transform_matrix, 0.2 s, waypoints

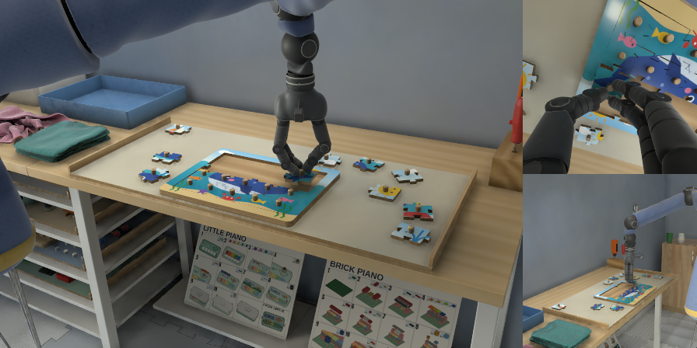R 743 -226 68, 0 0 -100, -51 86 0, 1, tips 0 -14 176, 15 12 179, -15 8 177. Camera -134 -890 570, 67 60 -43, 65 -76 -4
matrix: -0.857 -0.515 0.000 0.743 -0.515 0.857 -0.003 -0.226 0.001 -0.003 -1.000 0.068; gripper: 0.001; thumb: 0.000 -0.014 0.176; index: 0.015 0.012 0.179; middle: -0.015 0.008 0.177

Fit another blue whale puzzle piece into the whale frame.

matrix: -0.875 -0.484 -0.001 0.743 -0.484 0.875 -0.002 -0.227 0.002 -0.001 -1.000 0.064; gripper: 0.000; thumb: 0.000 -0.010 0.176; index: 0.015 0.007 0.177; middle: -0.015 0.007 0.178
